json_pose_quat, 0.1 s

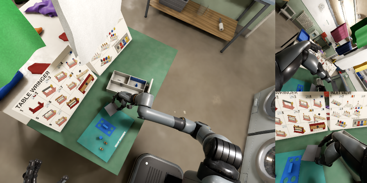R 536 -345 100, 31 47 -83, 77 -63 -7, 25, tips 17 17 123, 26 72 125, 6 44 65, -13 41 58. L 602 36 415, -2 -100 4, -99 2 11, 96, tips 17 13 122, 29 -106 124, 6 -107 125, -18 -107 121. Camera 415 -87 1000, 4 -40 -92, -93 -35 12
{"right": {"position": [0.536, -0.345, 0.100], "rotation": [0.156, -0.869, -0.398, -0.248], "gripper": 0.025, "thumb": [0.017, 0.017, 0.123], "index": [0.026, 0.072, 0.125], "middle": [0.006, 0.044, 0.065], "ring": [-0.013, 0.041, 0.058]}, "left": {"position": [0.602, 0.036, 0.415], "rotation": [0.541, 0.512, -0.468, 0.476], "gripper": 0.096, "thumb": [0.017, 0.013, 0.122], "index": [0.029, -0.106, 0.124], "middle": [0.006, -0.107, 0.125], "ring": [-0.018, -0.107, 0.121]}}

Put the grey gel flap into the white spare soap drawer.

{"right": {"position": [0.540, -0.358, 0.113], "rotation": [0.138, -0.834, -0.501, -0.183], "gripper": 0.009, "thumb": [0.018, 0.031, 0.121], "index": [0.025, 0.059, 0.122], "middle": [0.006, 0.045, 0.064], "ring": [-0.013, 0.042, 0.057]}}
